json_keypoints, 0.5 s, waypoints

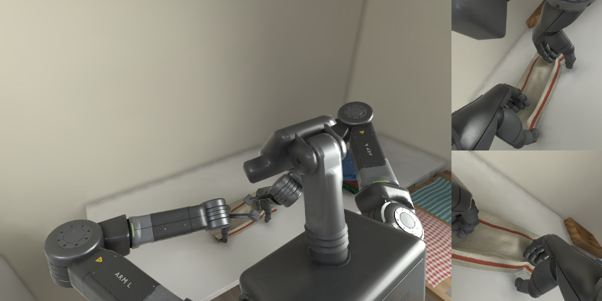R 440 -164 17, 5 -2 -100, 94 -33 6, 43, tips 15 17 125, 21 75 125, 4 76 125, -12 76 122, -27 78 109. L 450 -9 16, 5 -2 -100, -82 57 -5, 47, tips 15 -15 124, 21 -78 125, 4 -78 125, -12 -78 122, -27 -80 109. Base. Camera -58 285 675, 73 -45 -51, -55 -84 -5
{"right": {"points": [433.6, -161.6, 136.3, 410.3, -153.4, 14.8, 469.7, -174.2, 18.3], "thumb": [15.0, 17.4, 124.6], "index": [20.8, 75.1, 125.3], "middle": [4.0, 75.8, 125.3], "ring": [-12.3, 75.8, 121.8], "little": [-27.4, 77.6, 109.2]}, "left": {"points": [444.3, -6.1, 136.1, 422.4, 10.1, 14.5, 477.7, -28.3, 18.1], "thumb": [14.9, -15.4, 124.2], "index": [20.7, -77.5, 125.4], "middle": [3.9, -78.3, 125.4], "ring": [-12.1, -78.1, 121.9], "little": [-27.3, -80.5, 108.8]}, "base": [0.0, 0.0, 0.000]}

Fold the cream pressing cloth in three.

{"right": {"points": [435.0, -162.3, 135.4, 412.2, -154.4, 13.7, 471.1, -175.0, 17.4], "thumb": [15.1, 18.4, 124.7], "index": [21.5, 75.3, 125.6], "middle": [3.8, 76.3, 125.3], "ring": [-12.3, 76.2, 121.5], "little": [-27.4, 77.8, 109.2]}, "left": {"points": [448.9, -8.6, 136.0, 427.6, 7.2, 14.4, 482.0, -30.5, 18.0], "thumb": [14.8, -16.5, 124.2], "index": [20.7, -77.3, 125.4], "middle": [3.9, -78.3, 124.7], "ring": [-12.1, -78.3, 121.9], "little": [-27.3, -80.6, 108.8]}, "base": [0.1, 0.0, 0.000]}
